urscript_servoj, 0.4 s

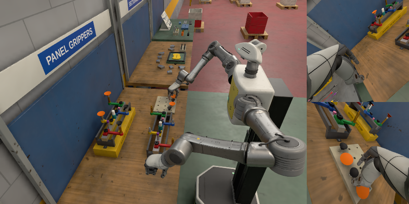R joints 45 89 -87 114 49 -13 30, 533 -430 74, 0 0 -100, 84 55 0, 31, tips 13 18 134, 16 84 135, 7 47 80, -11 44 71. L joints 95 117 -104 121 95 -41 11, 502 551 333, 0 0 -100, -98 20 0, 26, tips 14 -21 134, 16 -80 136, 7 -47 80, -11 -44 71. Torso joints 845. Base. Camera 372 1093 1134, 18 -79 -58, -98 -19 -5
servoj([0.7915, 1.5501, -1.5149, 1.9827, 0.8622, -0.2249, 0.5221]) # right
rq_move(178) # right
set_thumb([0.013, 0.018, 0.134]) # right
set_index([0.016, 0.084, 0.135]) # right
set_middle([0.007, 0.047, 0.080]) # right
set_ring([-0.011, 0.044, 0.071]) # right
servoj([1.6651, 2.0415, -1.8121, 2.1089, 1.6501, -0.7080, 0.1859]) # left
rq_move(191) # left
set_thumb([0.014, -0.021, 0.134]) # left
set_index([0.016, -0.080, 0.136]) # left
set_middle([0.007, -0.047, 0.080]) # left
set_ring([-0.011, -0.044, 0.071]) # left
set_torso([0.845])
set_base([0.000, 0.000, 0.0000])

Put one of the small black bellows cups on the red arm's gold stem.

servoj([0.7061, 1.4862, -1.4715, 1.9113, 0.7986, -0.1942, 0.5458]) # right
rq_move(177) # right
rq_move(190) # left
